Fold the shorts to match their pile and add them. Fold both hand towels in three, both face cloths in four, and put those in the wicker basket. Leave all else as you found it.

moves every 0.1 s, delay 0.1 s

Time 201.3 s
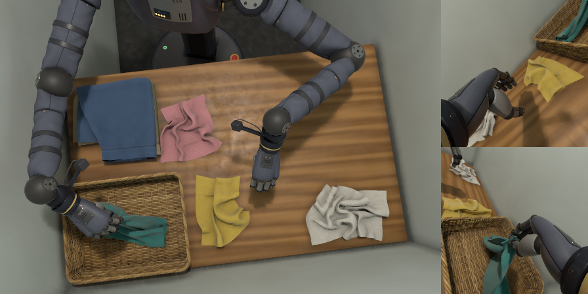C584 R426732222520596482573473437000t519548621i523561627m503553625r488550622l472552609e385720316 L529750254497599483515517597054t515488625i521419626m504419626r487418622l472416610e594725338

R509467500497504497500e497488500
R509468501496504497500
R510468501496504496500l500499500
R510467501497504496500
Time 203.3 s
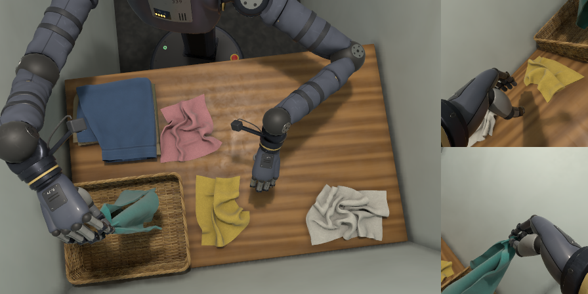C584 R443661227534579449544439434000t519548621i523561627m503553625r488550622l472551609e387694316 L529750254497599483515517597054t515488625i521419626m504419626r487418622l472416610e594725338

R503467509495502497500
R502467509495503497500
R502469509495503497500
R502474508496502497500
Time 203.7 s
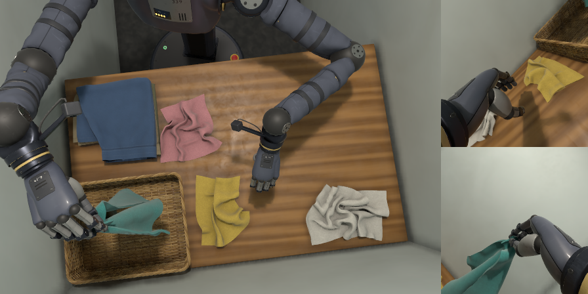C584 R445646231535574443539433438000t519548621i523561627m503553625r488550622l472551609e389688317 L529750254497599483515517597054t515488625i521419626m504419626r487418622l472416610e594725338

R502481505497501498500
R501491502
R500497501
hold
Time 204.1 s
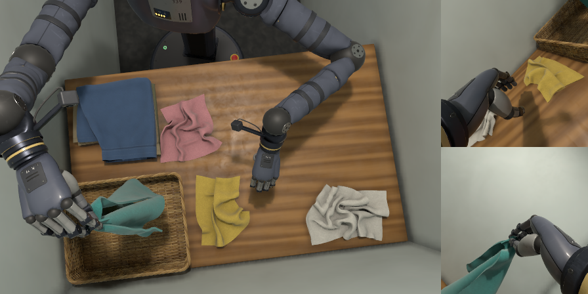C584 R445640233536571440537430439000t519548621i523561627m503554625r488550622l472551609e390684317 L529750254497599483515517597054t515488625i521419626m504419626r487418622l472416610e594725338

hold
hold
hold
hold
